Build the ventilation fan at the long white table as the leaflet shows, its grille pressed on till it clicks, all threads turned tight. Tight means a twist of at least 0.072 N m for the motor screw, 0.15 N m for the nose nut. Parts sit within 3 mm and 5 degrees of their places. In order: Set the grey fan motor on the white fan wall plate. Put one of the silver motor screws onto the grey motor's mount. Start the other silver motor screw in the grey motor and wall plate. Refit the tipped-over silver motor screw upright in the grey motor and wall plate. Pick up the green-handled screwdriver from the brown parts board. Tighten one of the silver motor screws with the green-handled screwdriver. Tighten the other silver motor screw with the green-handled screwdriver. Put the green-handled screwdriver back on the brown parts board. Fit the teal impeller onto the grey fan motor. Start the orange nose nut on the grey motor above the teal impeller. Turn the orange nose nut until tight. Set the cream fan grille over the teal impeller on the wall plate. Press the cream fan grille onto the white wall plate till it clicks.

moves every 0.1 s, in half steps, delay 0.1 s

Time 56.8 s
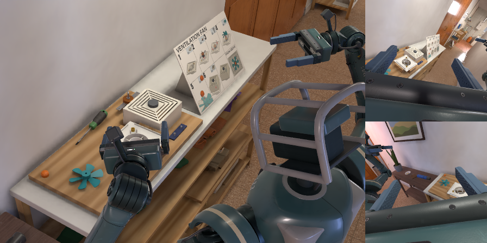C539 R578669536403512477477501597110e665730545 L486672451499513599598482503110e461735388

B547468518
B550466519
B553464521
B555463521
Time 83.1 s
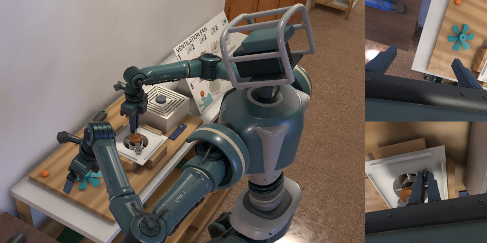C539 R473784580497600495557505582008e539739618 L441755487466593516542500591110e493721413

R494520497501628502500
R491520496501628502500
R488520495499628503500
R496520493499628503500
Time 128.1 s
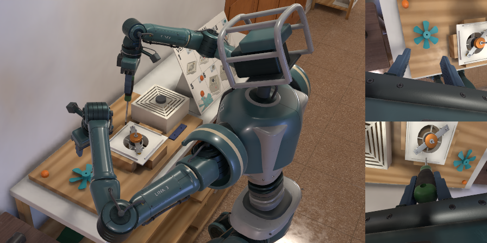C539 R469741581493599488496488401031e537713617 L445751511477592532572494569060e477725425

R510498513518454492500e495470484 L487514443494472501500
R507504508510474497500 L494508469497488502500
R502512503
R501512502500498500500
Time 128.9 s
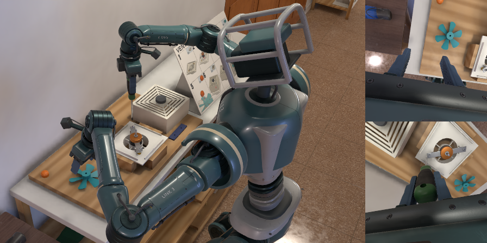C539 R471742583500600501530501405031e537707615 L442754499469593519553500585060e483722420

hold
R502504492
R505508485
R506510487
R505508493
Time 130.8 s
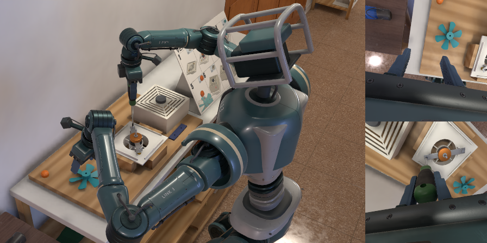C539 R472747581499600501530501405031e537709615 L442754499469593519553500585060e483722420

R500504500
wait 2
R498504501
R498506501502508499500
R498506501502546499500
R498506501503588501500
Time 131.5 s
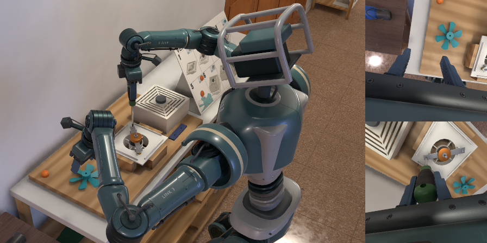C539 R472747580500600501525501403031e536709615 L442754499469593519553500585060e483722420

R499506503503612501500
R499506503501616502500
R499506503501616502500
R498506501501618502500
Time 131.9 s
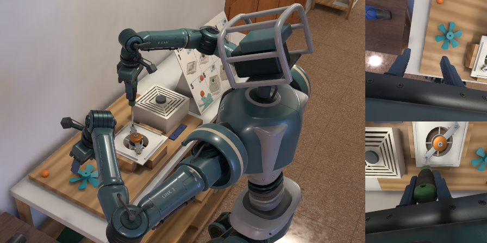C539 R472747581500600501460501409031e536709615 L442754499469593519553500585060e483722420

R498506501502618499500
R500506500500616500500
R500506500501616502500
R500506500501616502500
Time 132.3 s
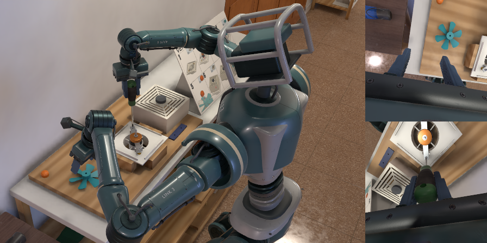C539 R472747581501600500405501469031e536708614 L442754499469593519553500585060e483722420

R500506500501616502500
R498506501501616502500
R498506501501616502500
R498506501501616502500
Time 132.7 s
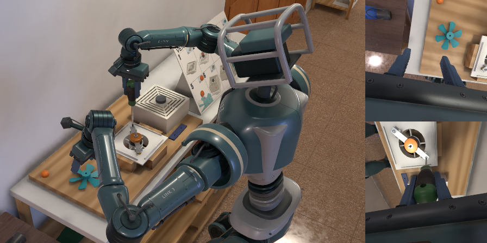C539 R472747581501600500413501549031e537707615 L442754499469593519553500585060e483722420

R498506501501618502500
R498506501501616502500
R498506501501618502500
R497506499502616503500
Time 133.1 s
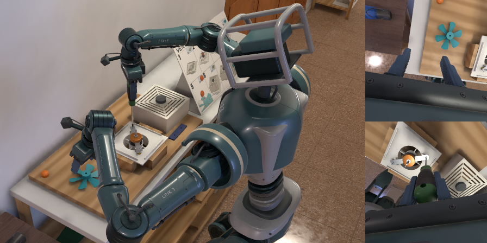C539 R472747581501600499477501597031e537706615 L442754499469593519553500585060e483722420

R497506499502616503500
R498506501502616503500
R498506501501616502500e505484501
R498506501501618502500
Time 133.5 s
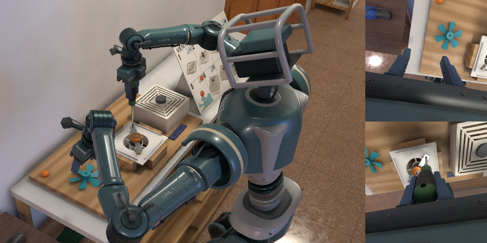C539 R472747581500600499564501577031e538703615 L442754499469593519553500585060e483722420

R498506501504618502500
R498504501504616502500
R497504502503618501500
R497504502503610501500
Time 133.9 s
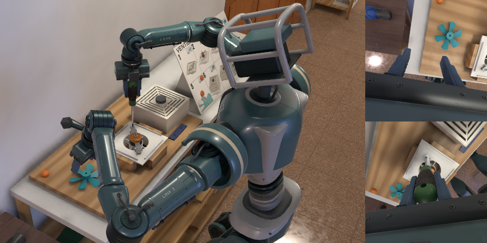C539 R472747580499600499599501514031e539701615 L442754499469593519553500585060e483722420

R498504501503570501500
R499504503503528501500
R499504503
hold
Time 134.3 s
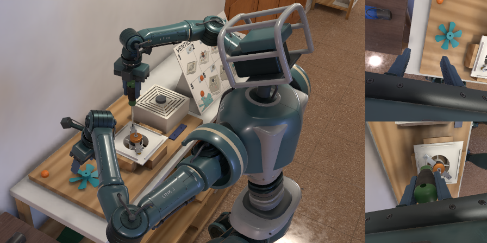C539 R472747580499600500593500463031e539699614 L442754499469593519553500585060e483722420

hold
R499494503503490501500
R499486503503474501500
R500486500501438502500
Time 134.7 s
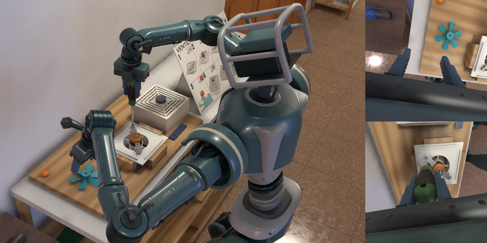C539 R472747581499600500595501468031e539699614 L442754499469593519553500585060e483722420

R501494497500404500500
R500500500499384498500
R500500500499380498500
R500500500499378498500
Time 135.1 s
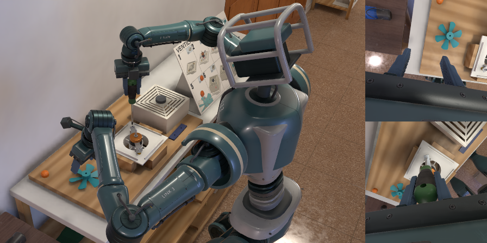C539 R472745581499600500594501535031e539700615 L442754499469593519553500585060e483722420

R500500500500380500500
R500500500499380498500
R500498500499380498500
R499500498497380499500
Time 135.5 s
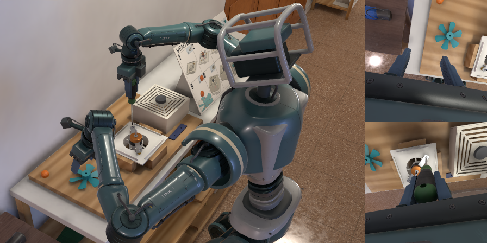C539 R472745581500600499534501594031e538703615 L442754499469593519553500585060e483722420

R499500498497380499500
R498500501500380500500
R498500501500378500500
R500500500499378498500
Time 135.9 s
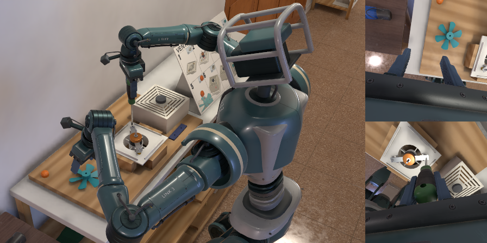C539 R472745581500600499450501587031e537705615 L442754499469593519553500585060e483722420

R500500500499380498500
R500500500499380498500
R500498500499380498500
R500498500499378498500
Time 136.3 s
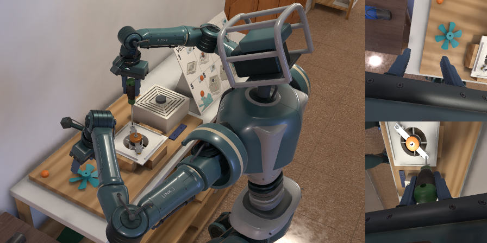C539 R472745581501600500402501518031e536706614 L442754499469593519553500585060e483722420

R500500500498378501500
R501500497497380499500
R502500499499380498500
R499502498499378498500
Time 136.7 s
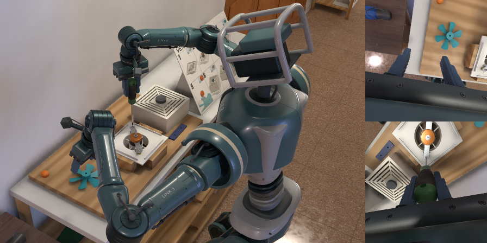C539 R472745581501600500423501437031e536708614 L442754499469593519553500585060e483722420

R500504500500386500500
R500508500500426500500
R500512500500478500500
R500510500500544500500
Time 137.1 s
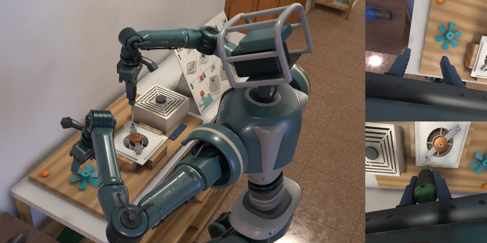C539 R472747581500600501476501403031e536709615 L442754499469593519553500585060e483722420

R500504500500594500500
R500502500501620502500
R500502500501622502500
R500502500501622502500
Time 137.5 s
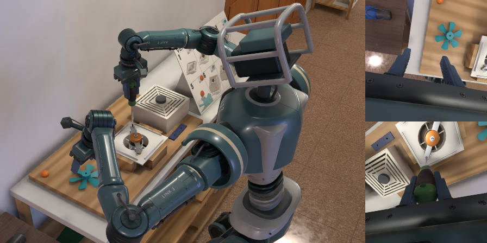C539 R472747581501600501416501446031e536709614 L442754499469593519553500585060e483722420

R498502501500622500500
R500500500500624500500
R500500500501624502500
R500500500501622502500
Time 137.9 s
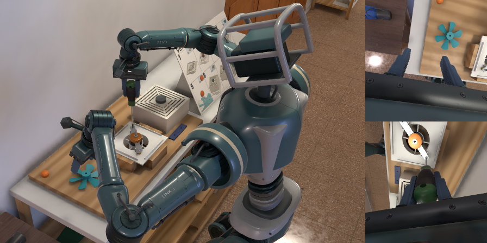C539 R472747581502600500402502521031e536708614 L442754499469593519553500585060e483722420

R500500500499622503500
R500500500499624503500
R500500500501622502500
R500500500501624502500
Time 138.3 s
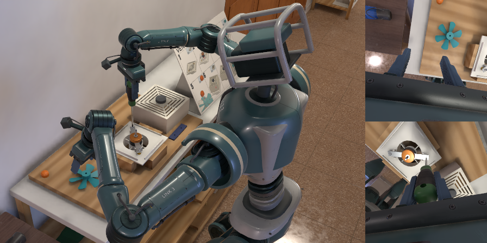C539 R472747581501600499454501589031e537707615 L442754499469593519553500585060e483722420

R500500500501624502500
R498500501501624502500
R497500499501624502500
R497500499503624501500e506484499
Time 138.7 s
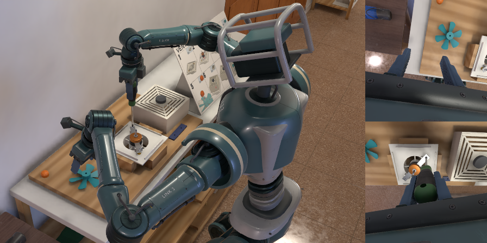C539 R472747581500600498540502592031e538706616 L442754499469593519553500585060e483722420

R500500500504622502500
R500500500502622503500
R498500501502622503500
R498500501503624501500
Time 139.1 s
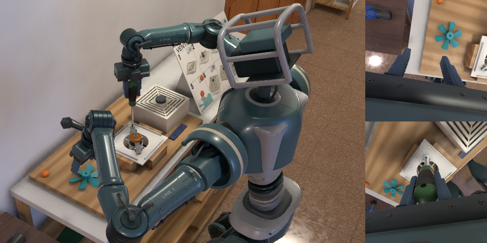C539 R472748581499600499599501517031e539702615 L442754499469593519553500585060e483722420

R498500501503616501500
R499500503503574501500
R499500503503528501500
hold
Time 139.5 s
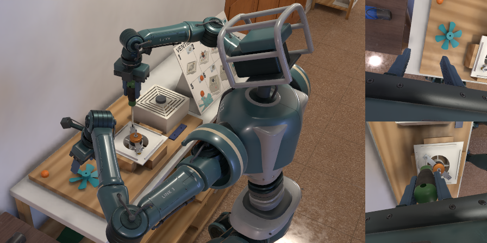C539 R472748580499600499593500464031e539701615 L442754499469593519553500585060e483722420

hold
R501494502503490501500
R501488502503474501500
R500488500501438502500
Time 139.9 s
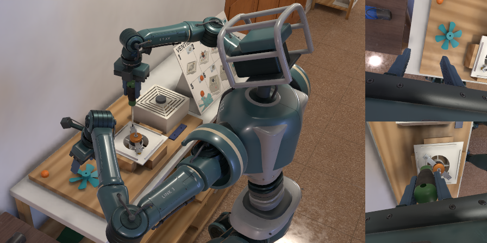C539 R472747581499600500595501467031e539701615 L442754499469593519553500585060e483722420

R499494498500402500500
R500500500499384498500
R500500500499380498500
R500500500499380498500
